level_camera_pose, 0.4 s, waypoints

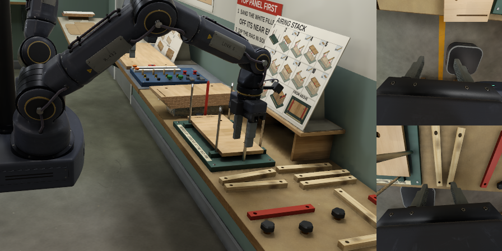R 187 473 1155, -1 100 0, 46 0 -89, 50. L -191 379 1707, 0 100 0, 31 0 -95, 66. Base. Camera 606, 3 36 93, 100 -8 0
R547618539499600500546500411050 L452595677500600500531500405066 B500500500

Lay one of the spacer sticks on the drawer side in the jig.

R546647539500600500544500410033
